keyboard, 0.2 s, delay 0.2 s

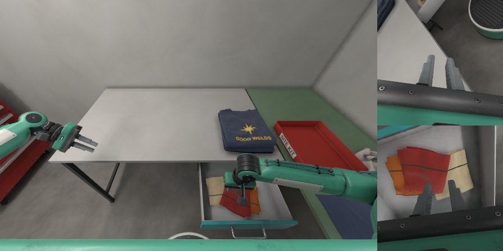R 199 638 231, -1 100 1, -100 -1 9, 28. L -420 497 361, 76 64 -4, -56 63 -54, 20. Base. Head 0 45. Camera 1470, 0 71 71, 100 0 0

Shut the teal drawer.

R> a2 f3 w1 i3 q4 l1
